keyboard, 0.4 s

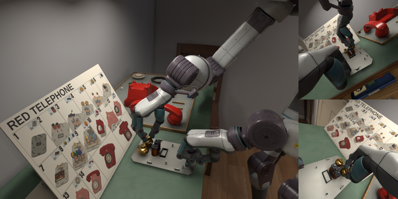R -1 453 631, -4 100 -2, -96 -4 -26, 5, tips 18 43 152, 34 70 154, 9 65 153. L 132 479 519, -25 96 9, 91 27 -31, 0, tips 30 -54 100, 25 -62 154, 8 -54 93. Base. Camera 503, 0 44 90, 100 -1 0

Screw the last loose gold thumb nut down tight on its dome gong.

R> r1 e22 x5 thumb -3 -8 3 index 1 4 2 middle 0 1 1 L> index 0 -1 1
